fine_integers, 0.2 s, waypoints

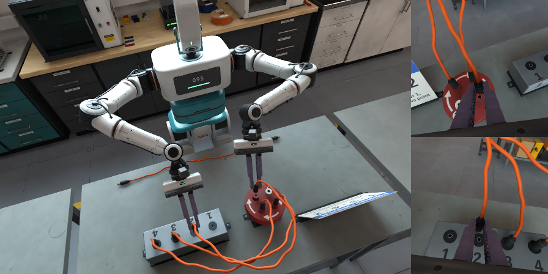R 662 -177 151, 75 -1 -66, -1 -100 1, 16. L 607 72 186, 66 -16 -74, -23 -97 1, 16. Base. Camera 970 -152 951, -64 12 -76, 28 96 -9
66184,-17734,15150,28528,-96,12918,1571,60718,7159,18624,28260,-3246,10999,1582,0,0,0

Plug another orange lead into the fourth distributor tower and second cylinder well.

65531,-18163,14249,28523,-92,12928,0,60664,7568,17723,28255,-3253,11013,45,-1,-1,0
